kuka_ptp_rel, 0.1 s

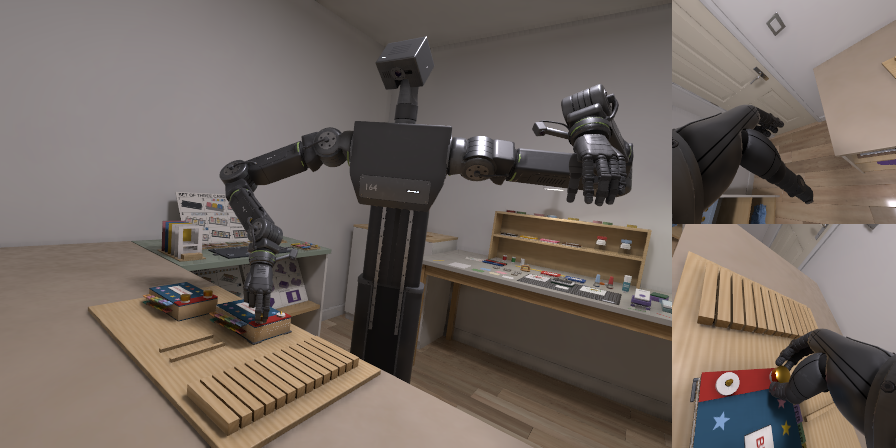R joints 18 69 -62 120 21 -38 45, 380 -240 74, -1 -2 -100, 90 43 -2, 23, tips 12 23 104, 20 58 105, 5 59 106, -8 36 47, -18 35 42. L joints -49 82 72 133 80 -80 36, 395 360 419, 0 0 -100, -100 0 0, 81, tips 13 10 103, 18 -89 104, 3 -90 105, -11 -90 102, -24 -88 86. Torso joints 846. Base. Camera 1102 124 400, -96 -27 -12, -28 95 10

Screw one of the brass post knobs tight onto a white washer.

R: PTP_REL {A1 7.86, A2 0.24, A3 -7.59, A4 -2.32, A5 16.29, A6 2.22, A7 -19.73}
R: GRIP(22.5)
L: PTP_REL {A1 0.09, A2 -0.01, A3 0.11, A4 0.04, A5 0.11, A6 -0.15, A7 0.01}
